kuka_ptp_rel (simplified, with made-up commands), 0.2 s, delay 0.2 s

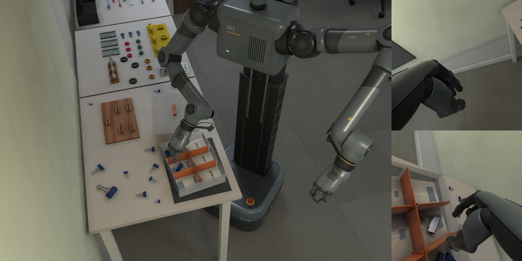R joints 11 36 -59 110 -14 -78 64, 463 -126 90, 3 -25 -97, 100 1 3, 26, tips 16 17 124, 26 77 125, 6 44 72, -13 40 64. L joints 30 117 -60 119 111 -18 -11, 463 471 260, -1 -1 -100, -96 28 1, 15, tips 17 -31 123, 25 -63 125, 6 -63 125, -13 -41 67. Torso joints 782. Base. Camera 1275 521 1383, -56 -37 -74, -53 85 -3

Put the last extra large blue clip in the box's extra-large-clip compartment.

R: PTP_REL {A1 -7.78, A2 12.92, A3 2.25, A4 7.67, A5 0.72, A6 11.15, A7 0.42}
R: GRIP(26.7)
L: PTP_REL {A1 0.09, A2 -0.40, A3 0.04, A4 -0.48, A5 0.18, A6 -0.31, A7 -0.26}
L: GRIP(15.3)
